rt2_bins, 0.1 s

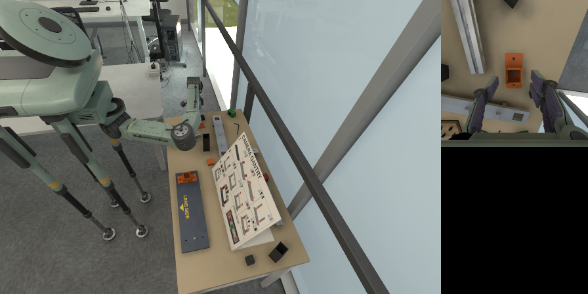R 610 188 74, 0 0 -100, -23 97 0, 61. Base. Camera 587 -794 939, 12 64 -76, 99 -14 4

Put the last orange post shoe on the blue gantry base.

0 128 128 121 128 128 128 124 128 128 128
